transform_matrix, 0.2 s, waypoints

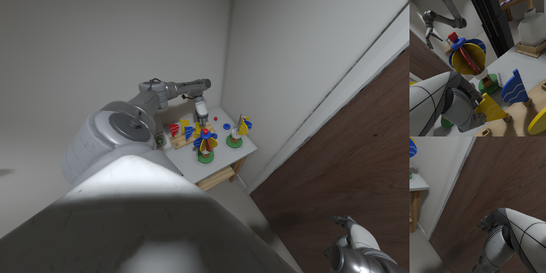R 409 -264 1020, 0 0 -100, 100 0 0, 104, tips 9 -10 133, 25 112 135, 7 113 135, -11 113 131. L 539 501 905, -4 0 -100, 38 92 -2, 16, tips 16 -35 134, 25 -67 135, 7 -66 135, -11 -43 71. Base. Head 43 54. Camera 108 52 1603, 43 40 -81, 69 -73 0
right matrix: 0.000 1.000 -0.002 0.409 1.000 0.000 -0.001 -0.264 -0.001 -0.002 -1.000 1.020; gripper: 0.104; thumb: 0.009 -0.010 0.133; index: 0.025 0.112 0.135; middle: 0.007 0.113 0.135; ring: -0.011 0.113 0.131
left matrix: -0.923 0.383 -0.036 0.539 0.383 0.924 -0.001 0.501 0.033 -0.015 -0.999 0.905; gripper: 0.016; thumb: 0.016 -0.035 0.134; index: 0.025 -0.067 0.135; middle: 0.007 -0.066 0.135; ring: -0.011 -0.043 0.071
base: 0.000 0.000 0.000
head: 0.757 0.939

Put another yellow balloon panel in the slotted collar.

left matrix: -0.923 0.383 -0.037 0.539 0.383 0.924 -0.001 0.501 0.034 -0.015 -0.999 0.904; gripper: 0.005; thumb: 0.017 -0.043 0.134; index: 0.025 -0.063 0.135; middle: 0.007 -0.061 0.134; ring: -0.011 -0.044 0.070
